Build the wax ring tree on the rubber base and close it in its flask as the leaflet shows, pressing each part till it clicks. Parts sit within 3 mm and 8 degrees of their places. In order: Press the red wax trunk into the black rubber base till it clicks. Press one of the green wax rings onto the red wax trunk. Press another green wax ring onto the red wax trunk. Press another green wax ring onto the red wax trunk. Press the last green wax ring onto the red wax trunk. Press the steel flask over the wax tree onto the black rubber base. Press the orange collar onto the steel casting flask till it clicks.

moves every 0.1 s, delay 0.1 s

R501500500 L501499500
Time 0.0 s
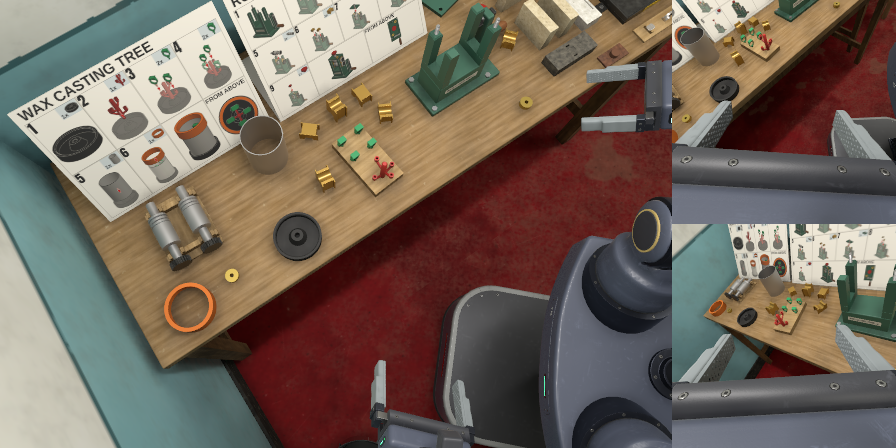C574 R595687356412544517533532589110e632613286 L525694249506561579595520477110e585619181

B502497499
B507489497
B514477495
B520466492
B526457490
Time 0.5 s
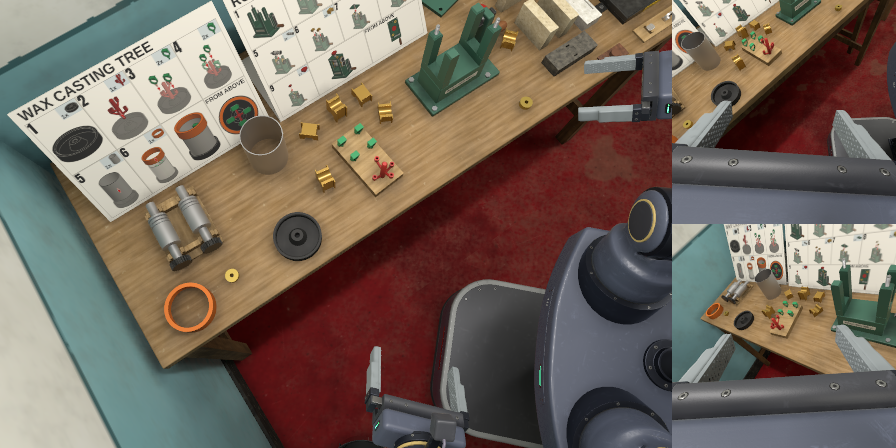C574 R593686362412544518534531589110e631613291 L522694256507560580595520476110e582619186

B530450488
B532445487
R500500501 B533444487
B533444487
B531448488
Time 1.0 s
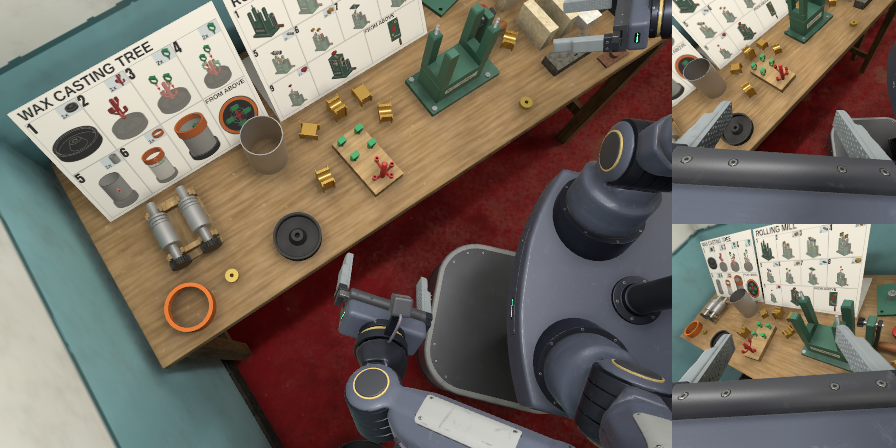C574 R588687394413544522537532587110e623613319 L512694292511560579594520472110e570619217

B526456489
B522464491
B515475494
B509485497
hold
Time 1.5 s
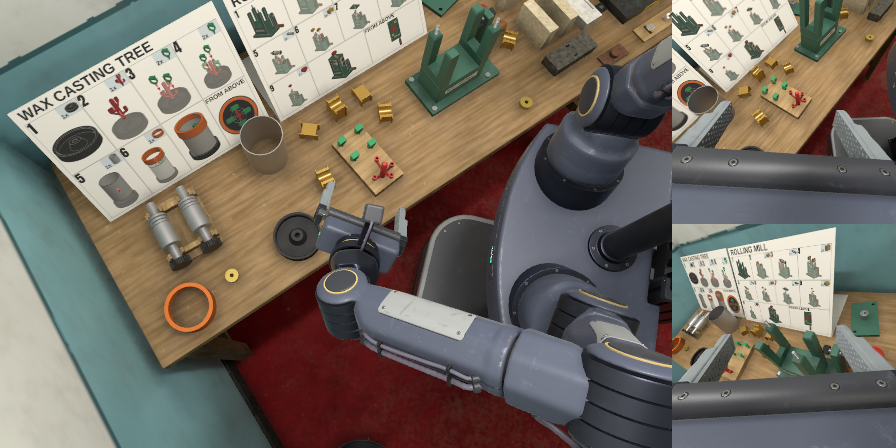C574 R585687417413544524540532586110e617613343 L506694317513561578593520469110e560619243

hold
hold
hold
hold
R494500497500499500460 L503499494500499500500
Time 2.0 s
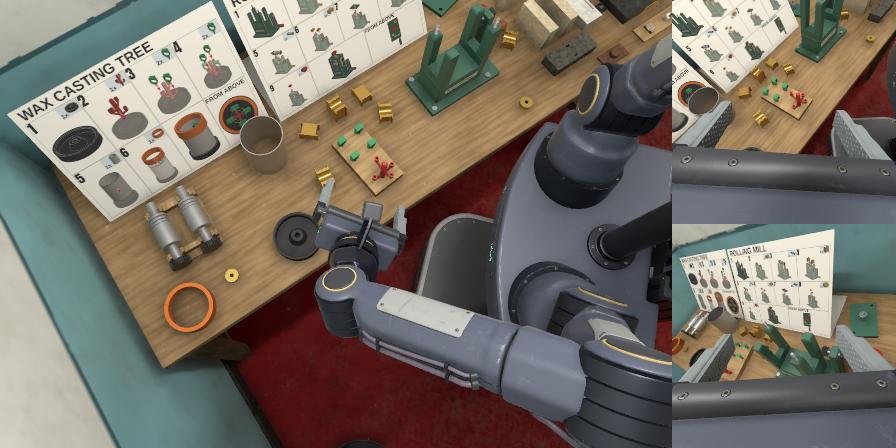C574 R585687417413544524540532586110e616613345 L506694317513561578593520469110e560619244

R486500493501498499460 L506499487500498500500
R473500488502496498460 L509499477500496500500
R463501484502494498500 L512500470500494500500
R456503480502492497460 L515500462500493500500
R451505476503491496460e507505485 L517499458500492500500
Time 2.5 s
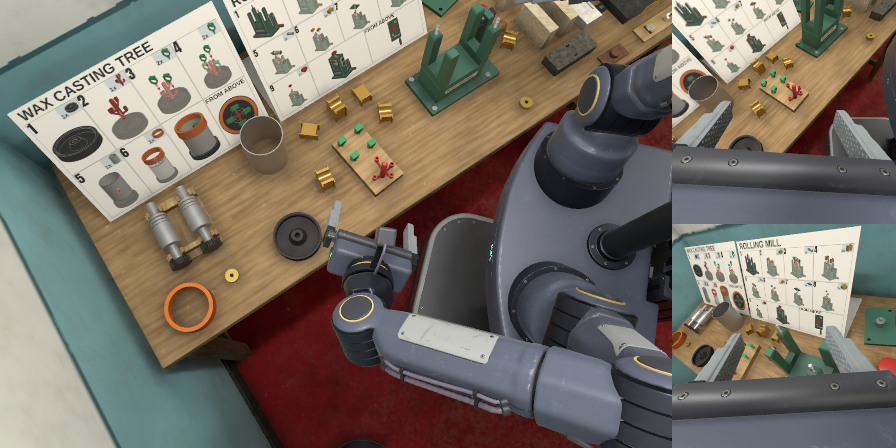C574 R572687412413546519535529589081e617614339 L510694307508560579595520475110e566618241

R450508474504489496460e508502493 L517499459500492500500
R451511472504488496472e510499504 L516500463500493500500
R453515471504486495500e510496515 L513500470499495500500
R455518469505485494500e508494526 L510499476499496500500
R459521468506484494500e505492536 L507500484500497500500
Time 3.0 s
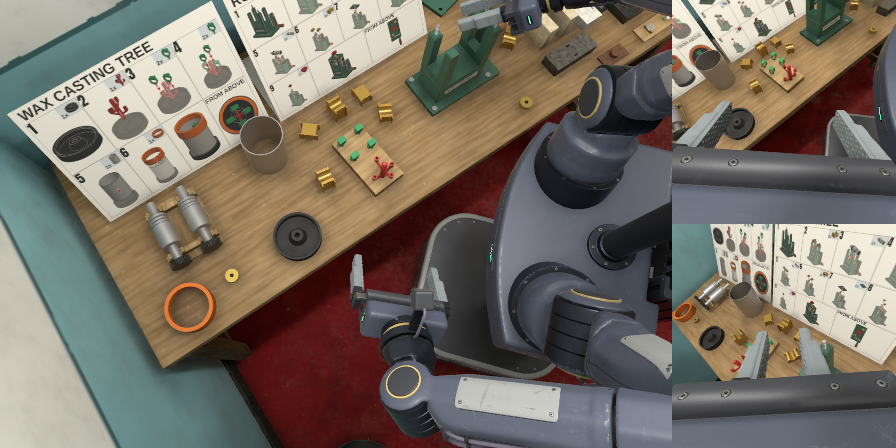C574 R546693398415553504517519597032e622615338 L517694288497560580597520488110e583617235

R464523468506483493500e501492546 L505500490
R469526469506482493500e498494556 L502500495
R473526470505483493500
R482522476504486495500
R489517482503489496500
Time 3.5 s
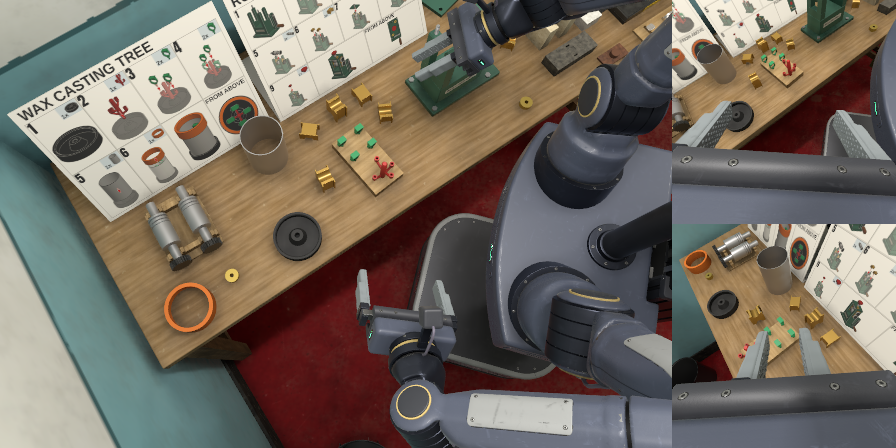C574 R529706381424564486490509599032e622612363 L518694284496560580597520490110e587616235

R494514485503491496500
R494512487503491497500e504519565
R493512487503492497500e496520557 L501499500
R493514486502492497500e485515537
R494514486503492497500
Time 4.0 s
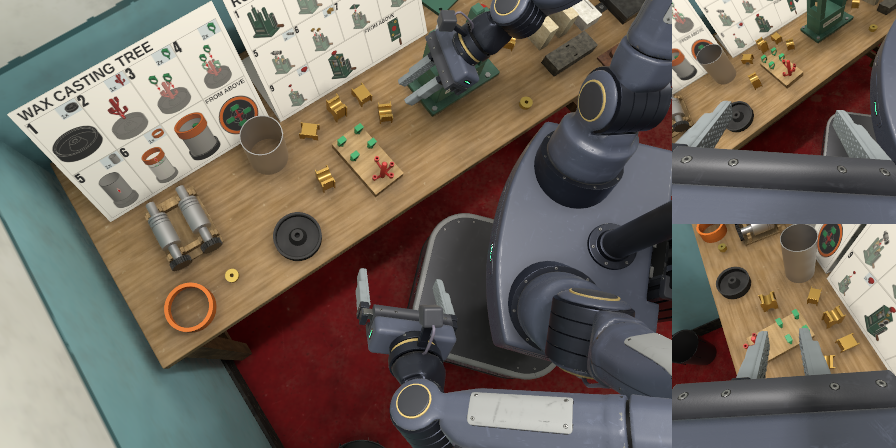C574 R525714374431569478474505596032e622619395 L519694284496560580597520489110e586616235

R495515486503491497500
R495518483503490496500
R494522480504488495500
R492525477505486494500
R492526477505485494500
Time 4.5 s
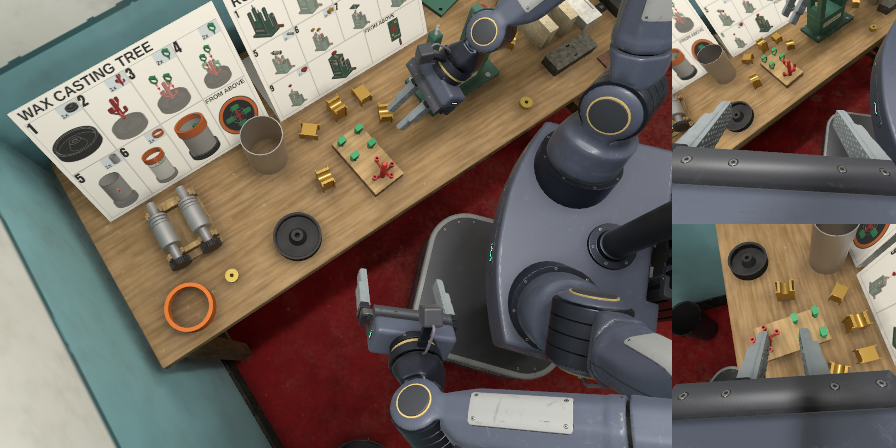C574 R521724365441575470457502590032e608622401 L518694284496560580597520490110e587616235

R493525478505485494500
R495520482504488495500
R496515486504491496500e474506494
R498510490503494497500e483505496
R499506494501496499500e489503497
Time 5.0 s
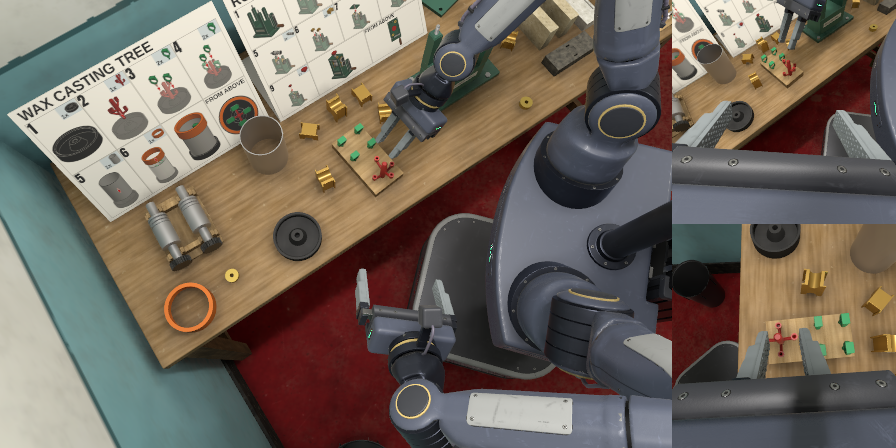C574 R518735356456583465438500579032e588625398 L518694284496560580597520489110e587616235

Re495501498
hold
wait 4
R501499500 L502499500
hold
hold
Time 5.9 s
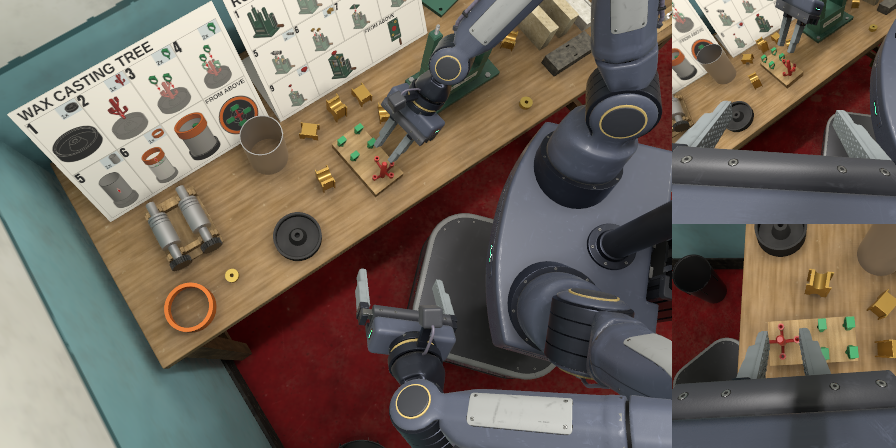C574 R518736355457583464436500577032e586626397 L519694284496560580597520489110e587616235

R501499500
hold
R501502499
R501508496
R500516494500501500500
R499522493
R500524494501501500500
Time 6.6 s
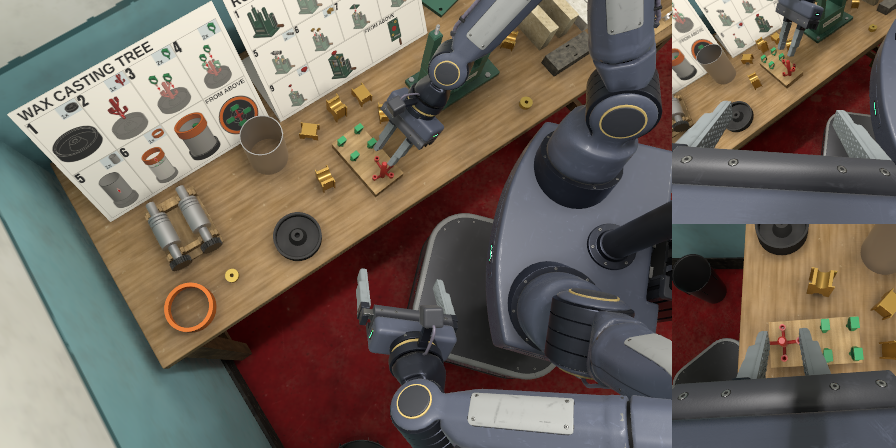C574 R517739353457583465437500577032e582628398 L519694284496560580597520489110e587616235

R501519497
R502512499
R501505501
hold
hold
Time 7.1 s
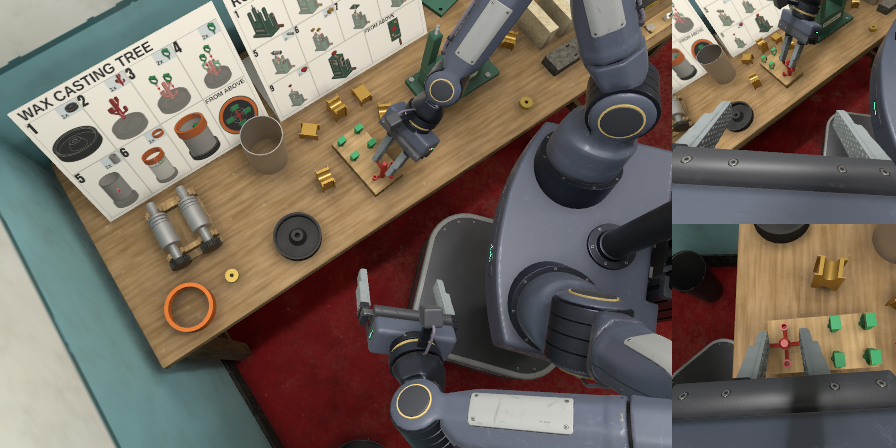C574 R517748352457583466437499578032e574633400 L519694284496560580597520489110e587616235

R501499500500500500468
hold
hold
hold
hold
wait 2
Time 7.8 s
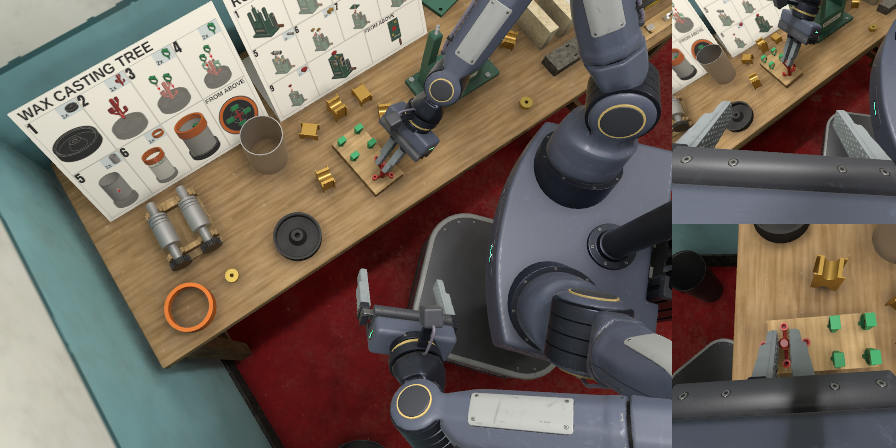C574 R517748352457583466437499578011e575633400 L519694284496560580597520489110e587616235

hold
R501497500
R501491500
R500481499
R498470498
R492466493500501500500
